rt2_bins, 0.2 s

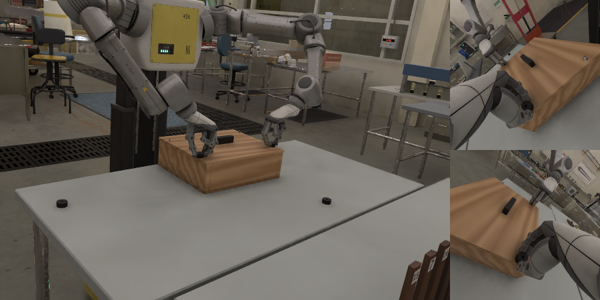R 542 -167 124, 0 3 -100, 19 98 3, 19, tips 15 31 134, 26 66 135, 8 66 135, -11 46 60. L 555 161 124, -1 -2 -100, 19 98 -2, 18, tips 16 -36 133, 25 -69 135, 6 -71 134, -11 -46 60. Base. Camera 1502 -966 529, -69 65 -30, 66 75 10

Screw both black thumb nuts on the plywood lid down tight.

0 128 128 128 128 128 128 243 126 101 140 131 141 133 130 140 135 128 128 128 128 128 128 128 128 128 243 126 153 140 130 114 133 128 117 134 128 128 128 128 128 128
